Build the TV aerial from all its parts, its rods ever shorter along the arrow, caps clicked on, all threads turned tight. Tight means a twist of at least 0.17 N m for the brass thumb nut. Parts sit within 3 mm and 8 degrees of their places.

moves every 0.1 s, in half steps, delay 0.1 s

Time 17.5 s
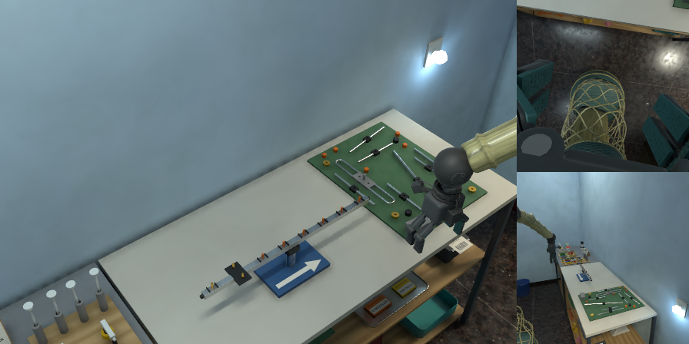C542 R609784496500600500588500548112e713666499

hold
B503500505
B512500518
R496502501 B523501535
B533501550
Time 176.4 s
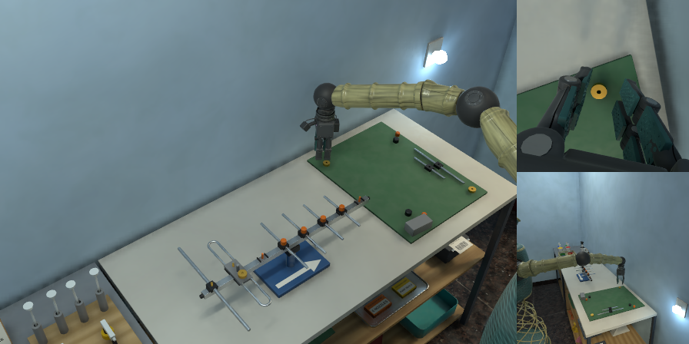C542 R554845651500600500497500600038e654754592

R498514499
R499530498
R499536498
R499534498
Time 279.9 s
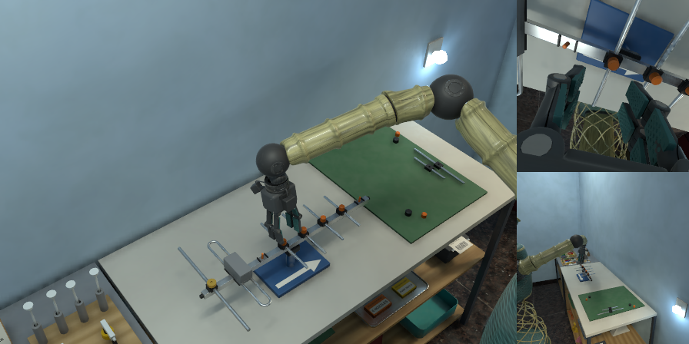C542 R523812530517597485574497567053e627728569

R592502556489496486500e569510549
R593502554489496486500e570512547
R593506554489496486500e569512543
R590510555487496486500e569516541
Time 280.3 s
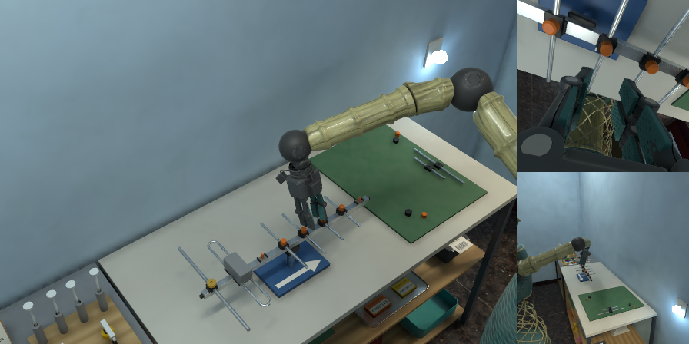C542 R544812542527594478572495569036e643730580

R590512555487496486500e568520539
R590516555489496486500e568524537
R591520554489496486500
R589524553487496488500
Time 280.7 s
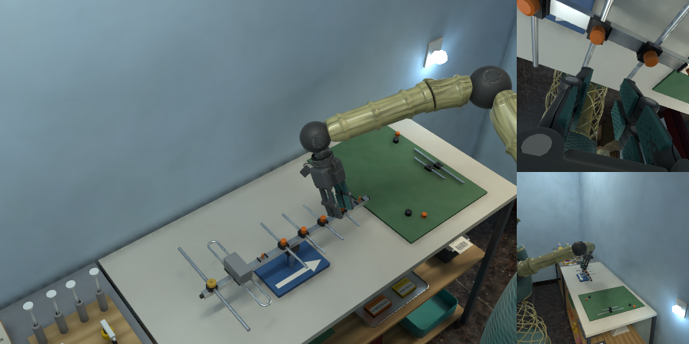C542 R563816554536589471570495572036e659735588

R589526553487496488500e565526527
R589530553489496486500e563532527
R587532552489496486500e560532524
R585536552487496488500e555532520
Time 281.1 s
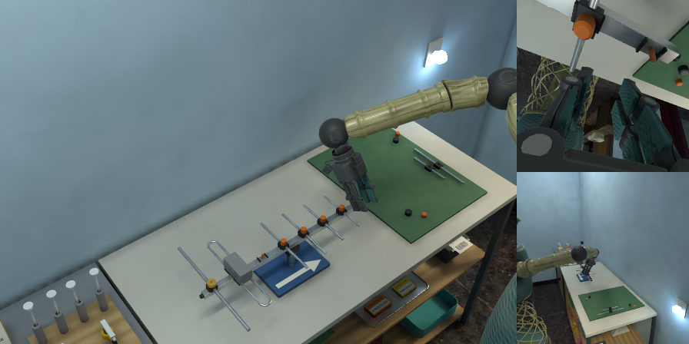C542 R583822566544582464567496574036e673741594

R584538549487496488500e556528516
R584540549489496488500e552532515
R584542549489496488500e550534515
R582544549489496488500e540516507
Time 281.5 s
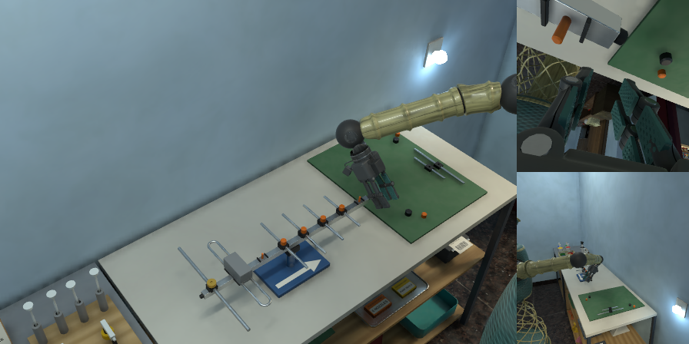C542 R601831577552575458565498576036e686748597

R580542548489496488500e525496501
R578540548489496488500e518484497
R567534540490496491500e509482496
R550526529493498494500e501482496
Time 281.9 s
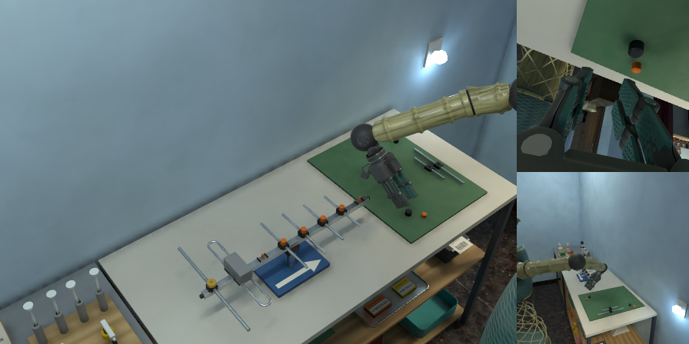C542 R618840588558566453563500578036e691746597

R528514519497498495500e495486496
R510504507e492492498
R500500500e494496498
Re498498499
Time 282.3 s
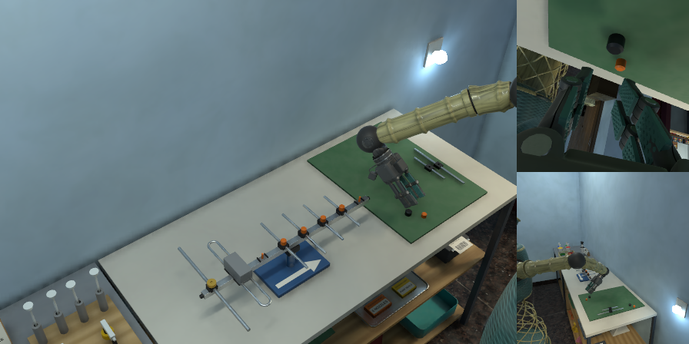C542 R622842590560564452563500578036e690744597

hold
hold
hold
R499498498
hold
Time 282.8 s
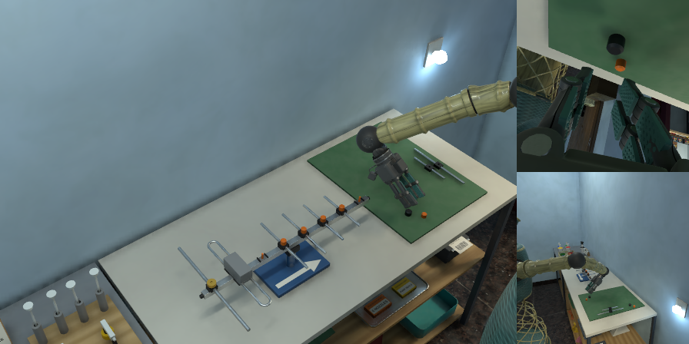C542 R622842590560564452562500578036e690744597

hold
hold
R500516500
R500532500
R500538500
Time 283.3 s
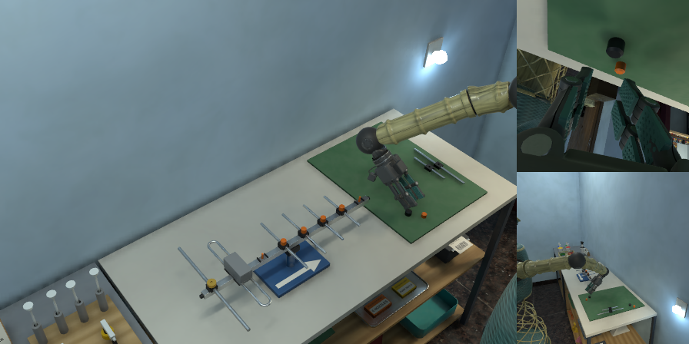C542 R622845590560564452562500578036e689745597

R502536501
R500532500
R499526498
R499516498
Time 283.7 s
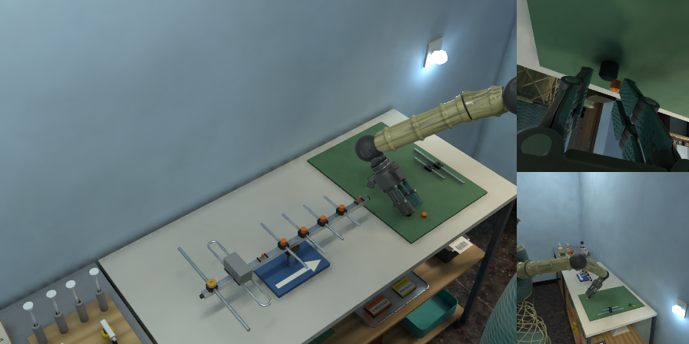C542 R622853590560564452562500578036e686748597

hold
hold
R500498500499500502464
Re506506502
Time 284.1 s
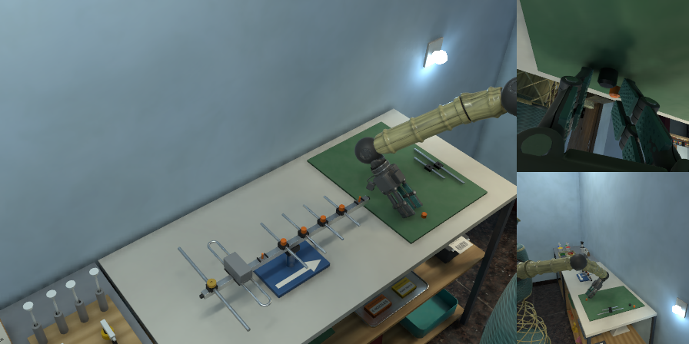C542 R622853590560564452562500578036e686749598

R501500498500500500500
R501500498
hold
hold
R498478499
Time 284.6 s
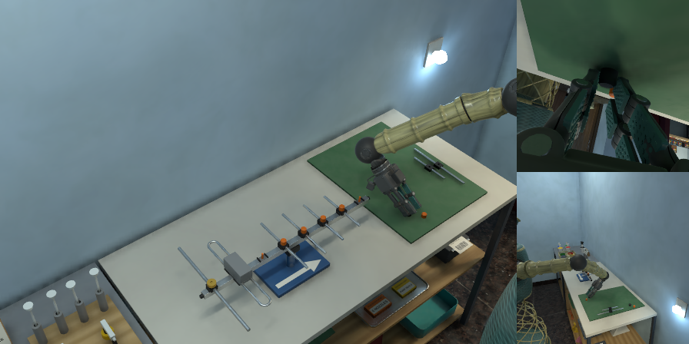C542 R622853590560564452562500578020e686749598

R496456499
R481454501498498508500e509488498
R467466505494496515500
R471482506488492528500
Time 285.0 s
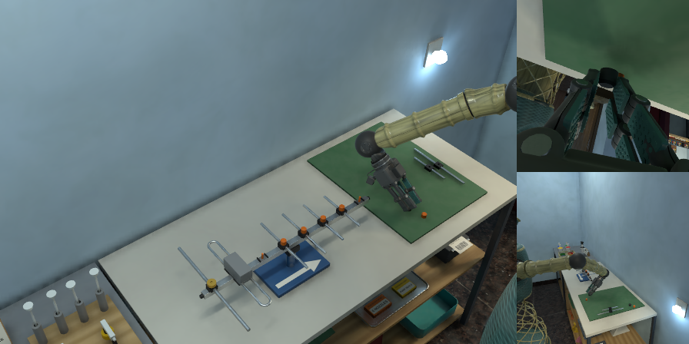C542 R619845591558566452561504579020e688746597

R480492505484488539500
R487494502483486543500
R485496500485486544500
R483498501488486547500e563524504
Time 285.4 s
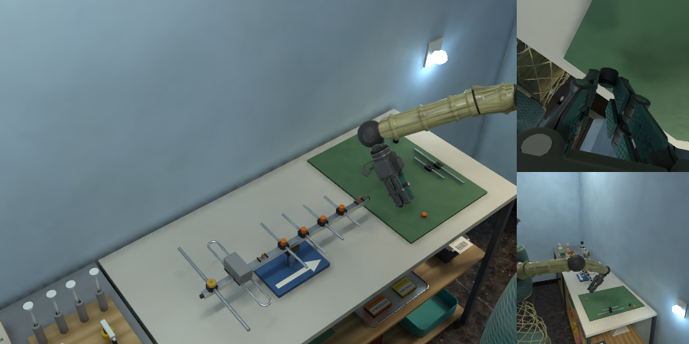C542 R615843592542575449549529582020e698749598

R483496501490484547500e562528503
R487494502493482546500
R485496502495482544500
R483498501497482545500
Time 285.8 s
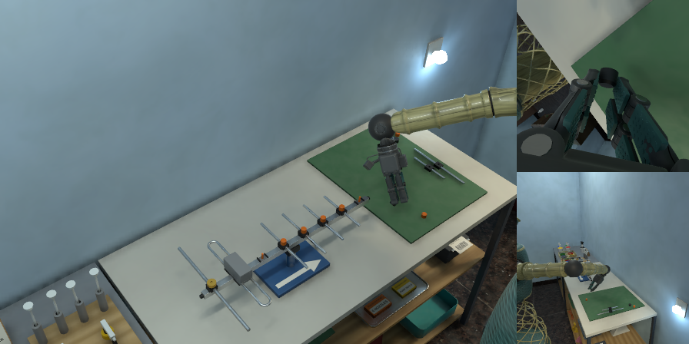C542 R611843592521582448524548585020e711754598

R485496502497482545500
R485496502499482546500
R485496502504482545500
R483494501506482545500e554528493
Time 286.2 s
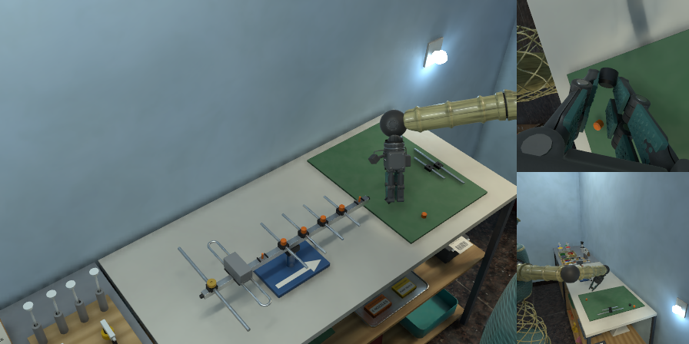C542 R607842593500585448494552585020e722758597

R485494502507480546500e552530492
R485496502510480545500e548526491
R482496503512482543500e542524491
R485496502513482541500
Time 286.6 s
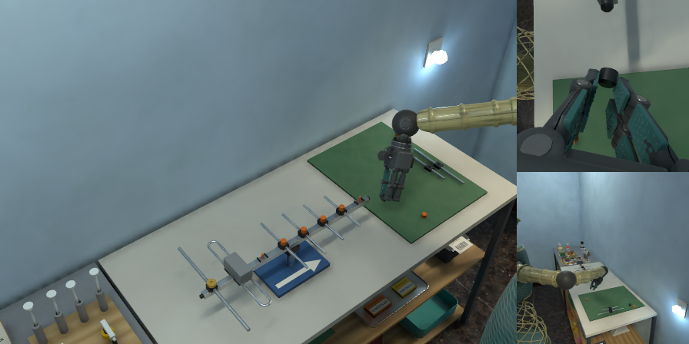C542 R604841594478585452465539585020e732764596

R485496502515482542500
R485496502517482542500
R485498502517484540500
R487498500516488532500
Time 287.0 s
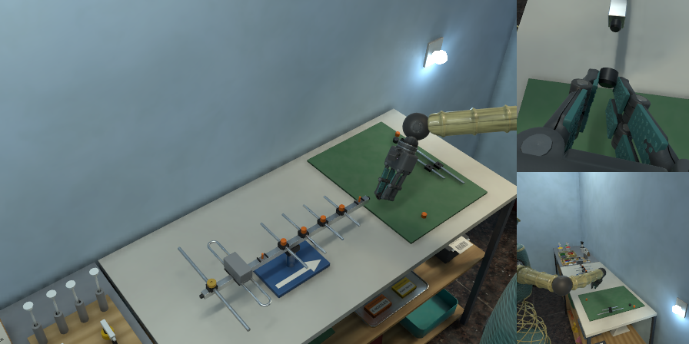C542 R600840594458580457444514582020e741768593

R491498502512492522500
hold
R498500499501500502500
hold
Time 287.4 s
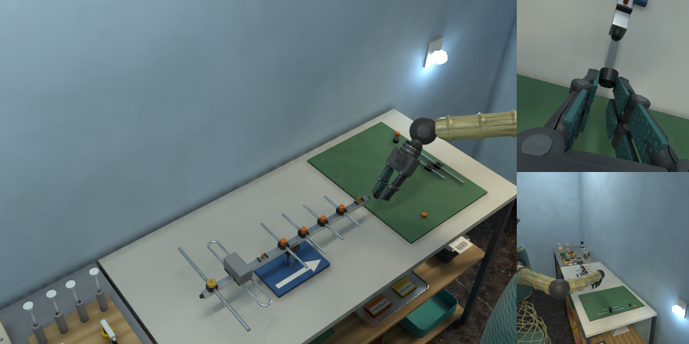C542 R599840595449577461439500579020e743770592

hold
R493490490
R483482480
R480482477
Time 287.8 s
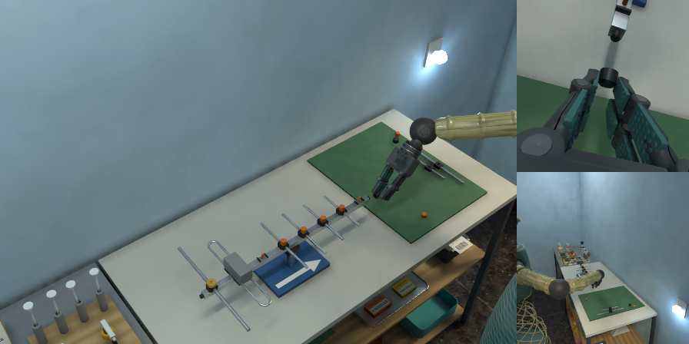C542 R598839594449576461439500579020e742769593

R479486479
R480490482
R484496485
R488498490
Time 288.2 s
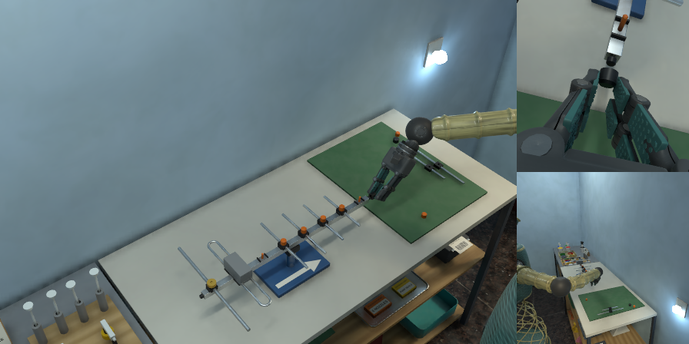C542 R593836589449577461439500579020e739767594

R490498493e495508503
R485500487e486504504
R480504484e484500506
R484502489e486498504
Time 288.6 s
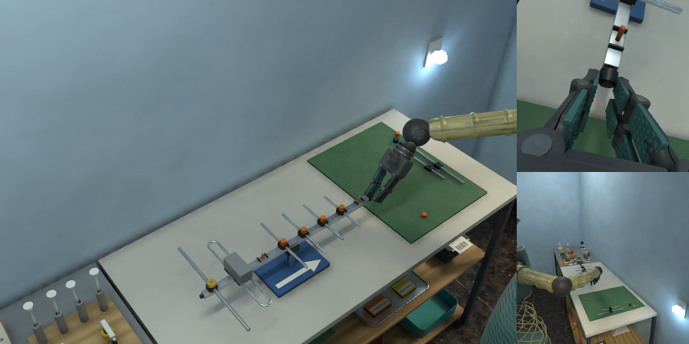C542 R591836587449577461439500579021e737768594

hold
R492502493
R493502494
R495502496
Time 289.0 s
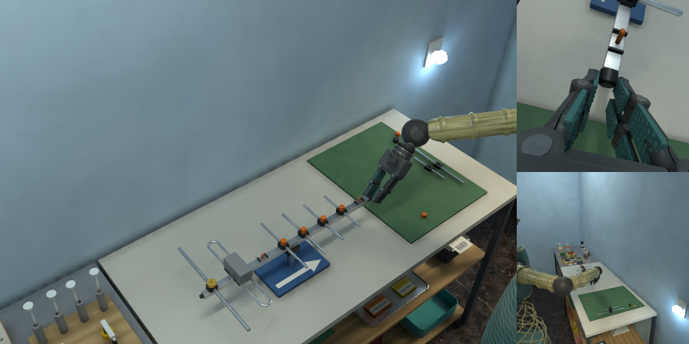C542 R591836587449576461439500579020e737767594

R495500496
hold
hold
R498500499
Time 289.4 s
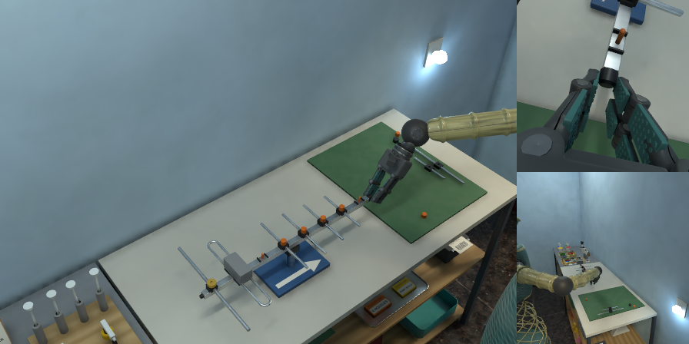C542 R591836587449577461439500579020e737767594

R502498501
hold
hold
R501498502500500500514
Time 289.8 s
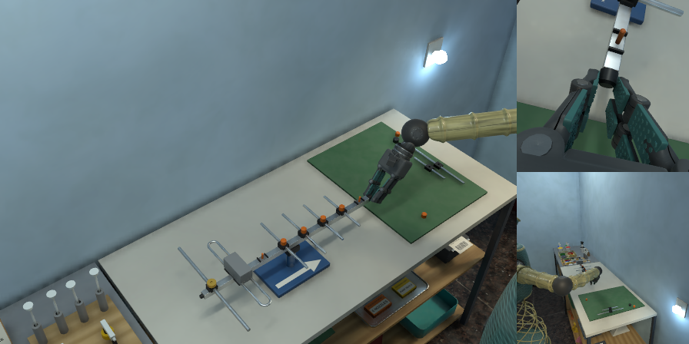C542 R591836587449577461439500579020e737767594

hold
hold
hold
R507496504
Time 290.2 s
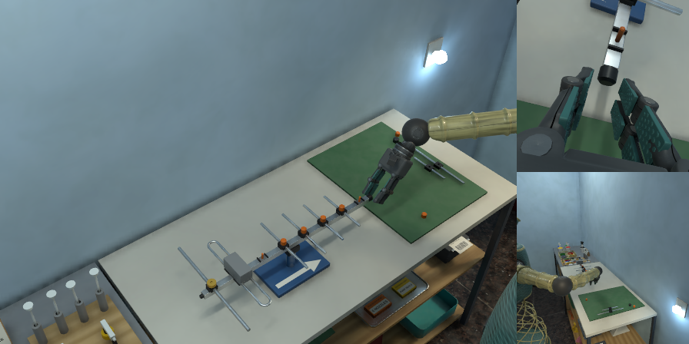C542 R591836588449577461439500579035e738767594

R523488515
R544484529506494502500
R559488542516482501500
R564496546525472499500
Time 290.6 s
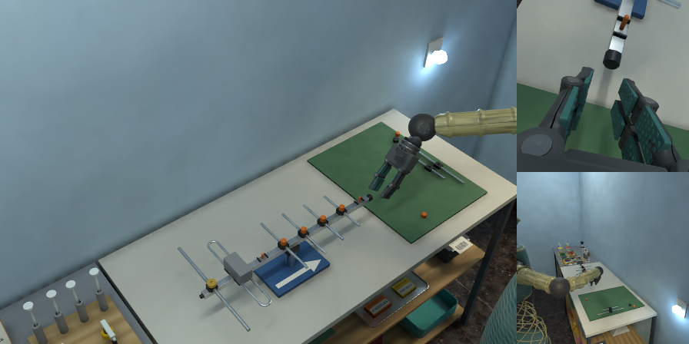C542 R600834594451579462434495575035e745768592

R566504546530466498500
R568508547532464499500
R568510547532462499500e531510486
R568512547530462496500e531512486
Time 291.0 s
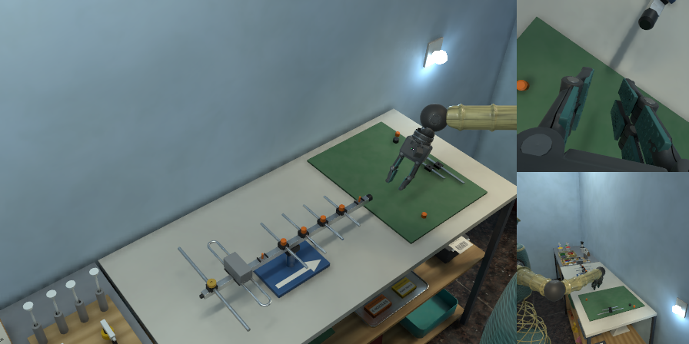C542 R615835605460587470417480552035e752769588

R567512549529460494500e524508488
R566512546527460493500e522506490
R566514544525460493500
R568514547525458493500
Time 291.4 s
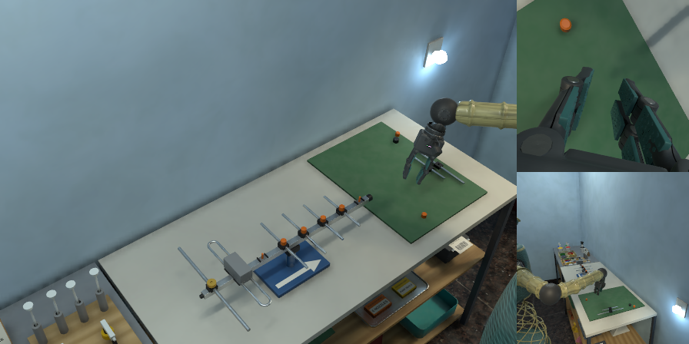C542 R629838616471593478405476520035e758771586

R568516547523458492500
R566516546522458490500
R566514546522458490500
R568512547520456489500
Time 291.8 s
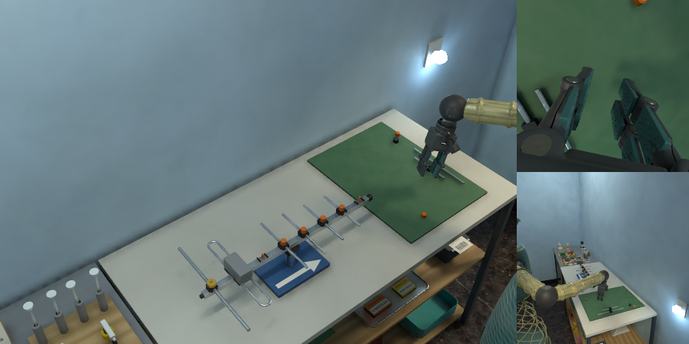C542 R644841626483598487403481485035e763772583

R568514547518456487500
R566514546517456486500
R564514546517458486500
R557510540514464487500
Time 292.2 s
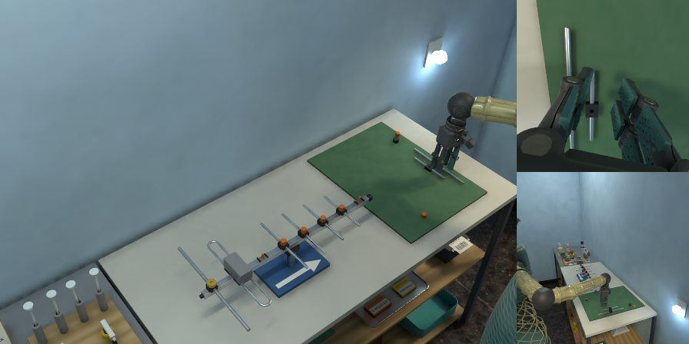C542 R659845637495600496412493453035e767774581

R542508529509472490500
R522504517506482493500
R509502505
R501498498
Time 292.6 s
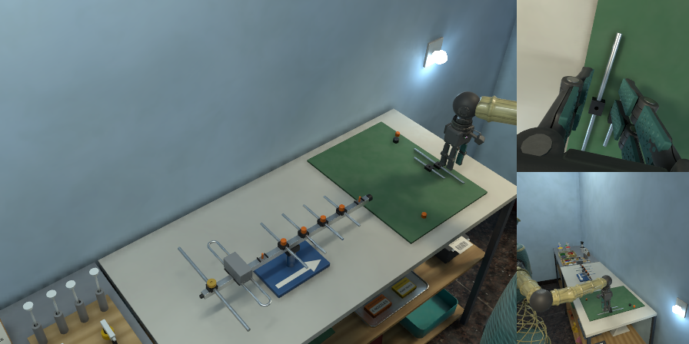C542 R665846642500600500420499440035e768774580

hold
hold
hold
hold
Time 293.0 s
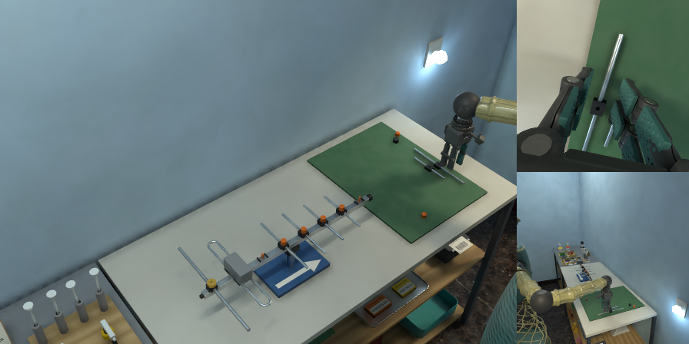C542 R665846642500600500420500441035e768774580

R497496495
hold
hold
R499500498
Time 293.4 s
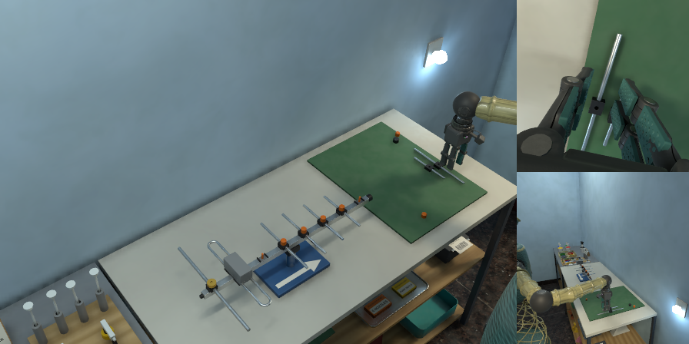C542 R665845641500600500420500440035e768774580

hold
R499504498500500500482
R498516499
R496528499
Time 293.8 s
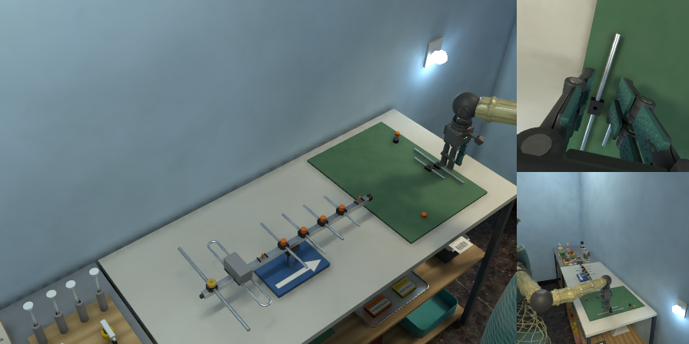C542 R665847641500600500420500441016e768774580

R494532498
R496532499500498500500
R500530500
R500526500
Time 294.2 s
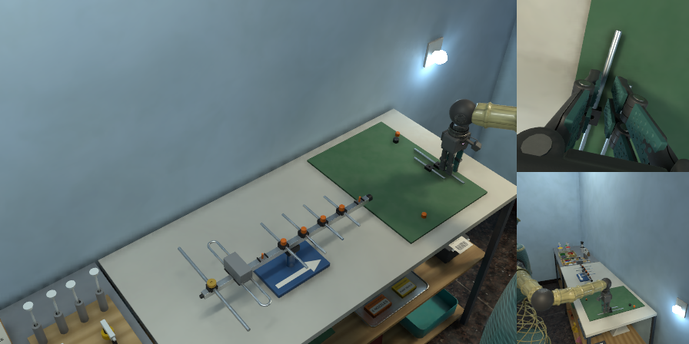C542 R664854641500600500420500440017e767775581

R498512499
R499500498
hold
R499498498500500500483
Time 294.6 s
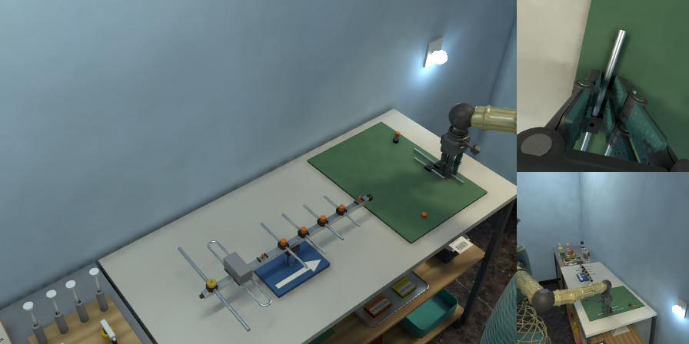C542 R664856641500600500420500440017e766775581

hold
hold
hold
hold
hold
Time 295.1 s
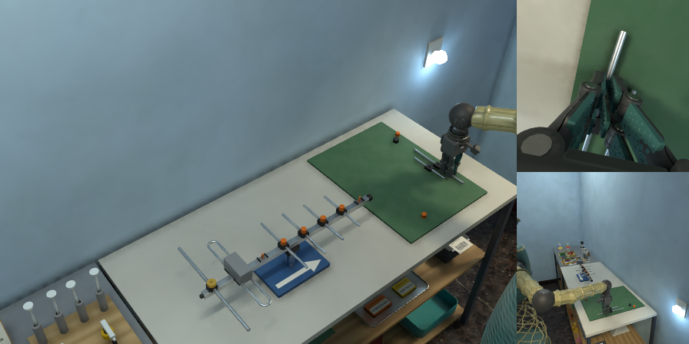C542 R664856641500600500420500440007e766775581

R499498498
hold
R500498500
hold
R500500500
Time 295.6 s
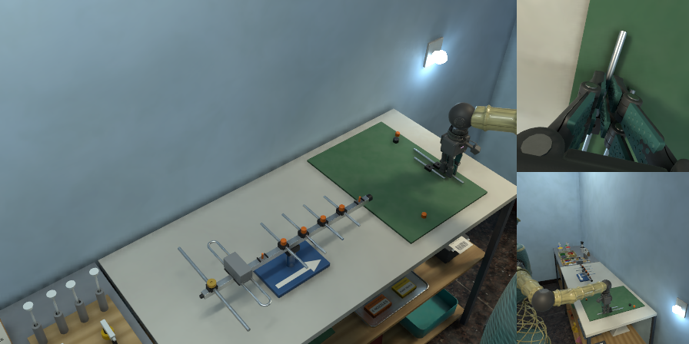C542 R664856641500600500420500440007e766775581

hold
hold
R500484500
R499466498
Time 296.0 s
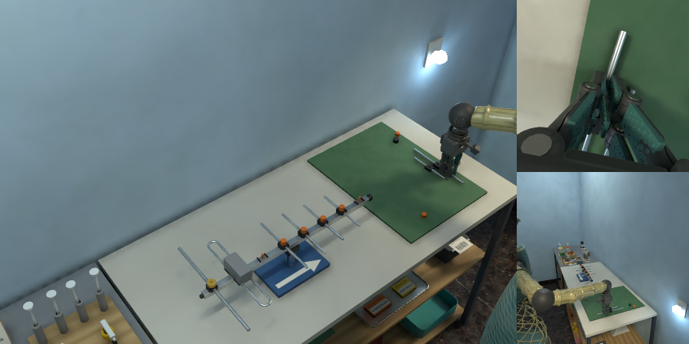C542 R664856641500600499420500440007e767775581

R487448486
R474444474
R454462457
R440486443e479496515
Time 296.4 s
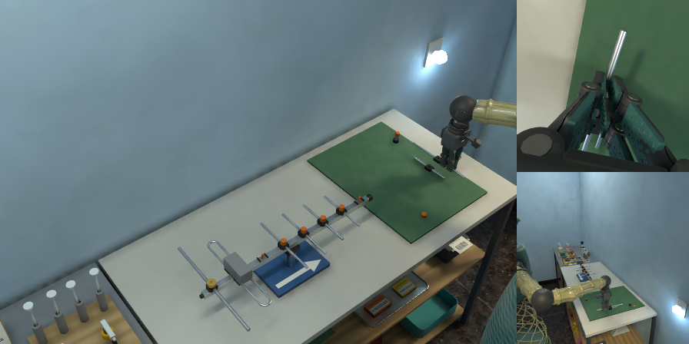C542 R660845637500600500420500440007e766773581

R438504440
R449516448500500500500
R466522467
R486528485
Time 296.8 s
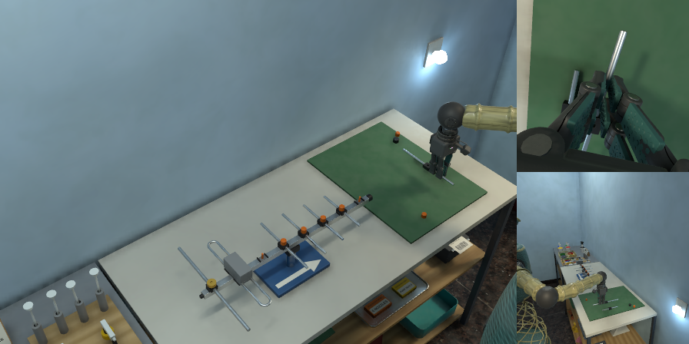C542 R648847626500600500420500440007e760772585

R499530498
R503530503
R501526502
R498520499
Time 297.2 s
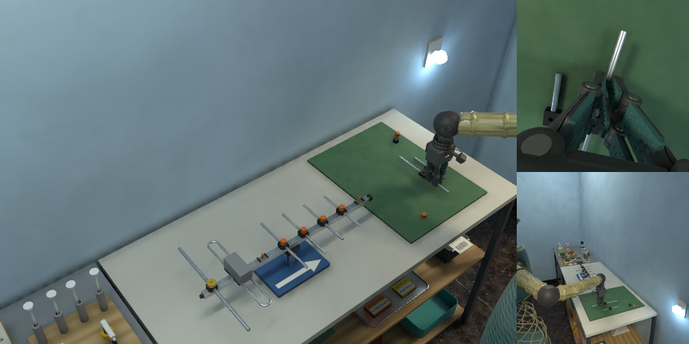C542 R648854625500600499420500440007e759773585

hold
R499500496
hold
hold
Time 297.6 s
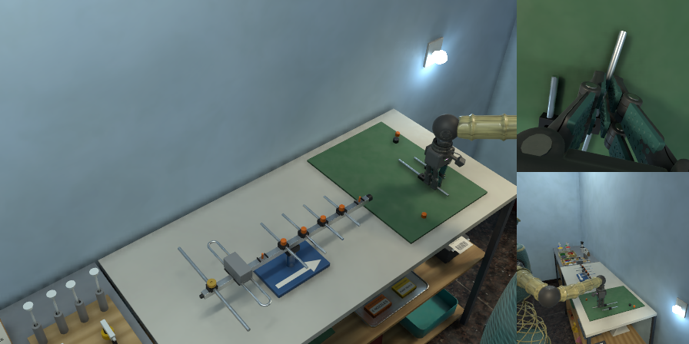C542 R648856625500600500420500440007e759773585

hold
hold
R501502502
R499500502
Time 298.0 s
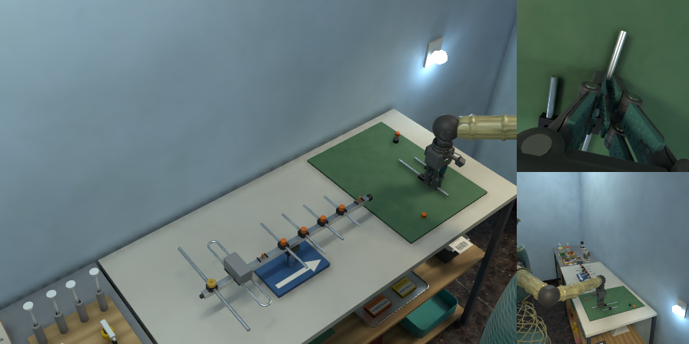C542 R648856625500600500420500440007e759773585

R500498500
hold
hold
hold
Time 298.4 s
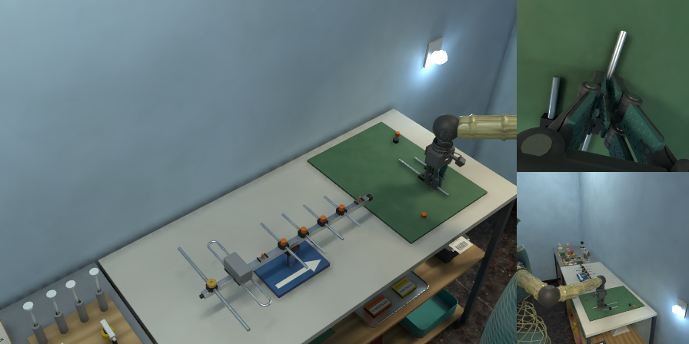C542 R648856625500600500420500440007e759773585

R498500499500500500513
hold
hold
R501498498
